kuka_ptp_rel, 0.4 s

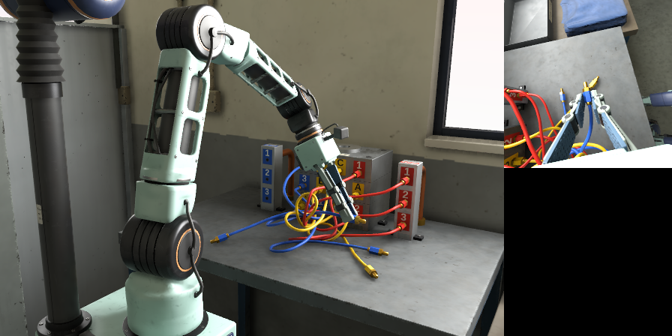R joints -8 10 -10 109 -32 61 98, 463 -151 133, 5 -50 -87, -100 -10 -1, 16. Torso joints 248. Base. Camera -515 -555 474, 81 55 -23, 56 -83 0

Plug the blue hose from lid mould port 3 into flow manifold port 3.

PTP_REL {A1 -3.18, A2 -7.55, A3 2.77, A4 3.38, A5 -5.36, A6 -0.46, A7 -6.68}
GRIP(0.0)
